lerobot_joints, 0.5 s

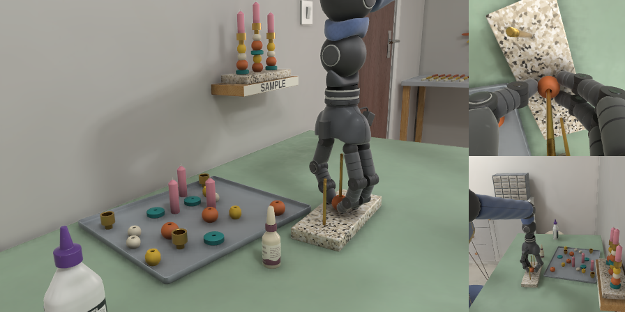R joints 119 57 -129 127 -70 4 10, 586 -350 49, -1 0 -100, -83 56 1, 23, tips 0 -23 177, 15 22 178, -15 22 178. Torso joints 473. Base. Camera 461 391 343, 40 -87 -27, -91 -41 -4
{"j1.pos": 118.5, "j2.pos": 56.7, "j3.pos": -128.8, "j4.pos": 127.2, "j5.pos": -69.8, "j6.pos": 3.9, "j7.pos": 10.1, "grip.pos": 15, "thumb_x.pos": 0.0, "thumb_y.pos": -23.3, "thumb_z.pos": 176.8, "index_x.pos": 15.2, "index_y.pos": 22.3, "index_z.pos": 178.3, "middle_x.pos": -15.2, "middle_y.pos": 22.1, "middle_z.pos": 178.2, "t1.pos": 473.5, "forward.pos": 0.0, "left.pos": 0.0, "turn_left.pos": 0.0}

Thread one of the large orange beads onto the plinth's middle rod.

{"j1.pos": 119.0, "j2.pos": 56.6, "j3.pos": -129.1, "j4.pos": 127.2, "j5.pos": -69.7, "j6.pos": 4.1, "j7.pos": 10.2, "grip.pos": 20, "thumb_x.pos": 0.0, "thumb_y.pos": -27.4, "thumb_z.pos": 176.7, "index_x.pos": 15.2, "index_y.pos": 26.1, "index_z.pos": 178.3, "middle_x.pos": -15.2, "middle_y.pos": 25.8, "middle_z.pos": 178.2, "t1.pos": 473.4, "forward.pos": 0.1, "left.pos": 0.2, "turn_left.pos": 0.0}
